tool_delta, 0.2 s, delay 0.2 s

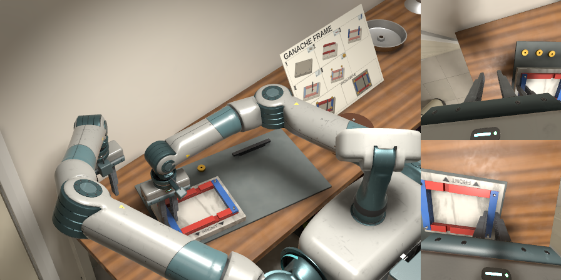R -164 1367 1042, 0 100 0, -89 0 -46, 19. L -334 1277 1062, 0 100 0, 81 0 59, 38. Base. Camera 1413, -2 71 70, 100 3 0

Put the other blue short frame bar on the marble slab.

R500500501500500500513 L500500500500500500500 B500500500
